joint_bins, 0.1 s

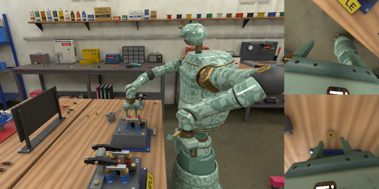R joints 73 26 -88 89 -139 98 114, 476 -109 61, -1 1 -100, -99 -16 1, 54. L joints 41 112 -70 139 94 -64 70, 223 430 136, 0 0 -100, 30 -95 1, 110. Torso joints 354. Base. Camera 408 1039 661, -1 -94 -35, -100 2 -1

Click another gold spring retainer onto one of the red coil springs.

127 128 128 127 127 127 128 126 128 128 128 128 128 128 128 255 128 128 128 128
